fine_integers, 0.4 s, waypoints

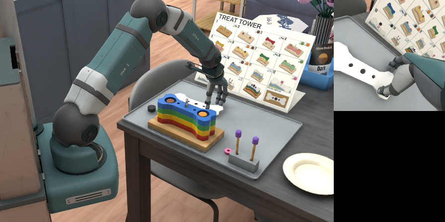R 603 296 33, -17 -9 -98, 87 45 -19, 59, tips 15 10 125, 24 83 126, 7 84 125. Base. Camera -29 -864 834, 30 79 -54, 94 -35 2
60253,29582,3320,-15806,-25886,2448,5866,1515,976,12463,2392,8298,12558,681,8386,12523,0,0,0

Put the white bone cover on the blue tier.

56932,32415,4160,-15351,-27013,1013,5836,1527,969,12448,2389,8267,12558,676,8373,12522,35,3,-2
